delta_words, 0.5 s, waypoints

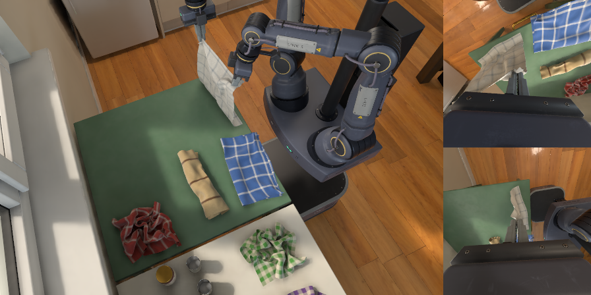R -95 792 875, 4 100 -8, 93 -1 38, 3. L 21 814 690, -25 97 2, -7 1 -100, 2. Base. Camera 1867, -3 88 48, 100 3 0

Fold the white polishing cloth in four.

R left 39 down 33 near 15 tipaway 0 open 3 L left 48 down 33 near 22 cw 2 tipleft 2 close 2
